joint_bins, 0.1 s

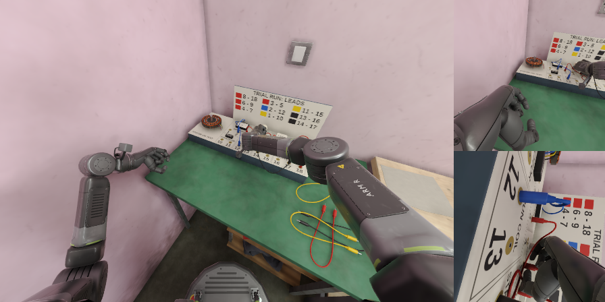R joints 78 8 -113 47 23 -61 43, 705 -210 921, 27 -78 -56, 95 29 6, 10, tips 18 29 107, 17 66 107, 6 43 73, -10 40 65, -21 39 59. L joints 13 24 10 111 57 -82 24, 463 234 988, 2 -67 -74, -100 -4 0, 11, tips 17 -28 106, 18 -66 108, 6 -43 74, -10 -40 66, -21 -39 60. Torso joints 366. Base. Head 0 45. Camera 76 1 1460, 70 0 -71, 0 -100 0

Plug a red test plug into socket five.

129 127 129 131 129 124 128 44 128 127 128 128 129 128 128 128 128 128 128 128 128 128 128 128 128 128 128 128 128 128 31 128 128 128 128 128 128 128 128 128 128 128 128 128 128 128 128 128 128 128 128 128
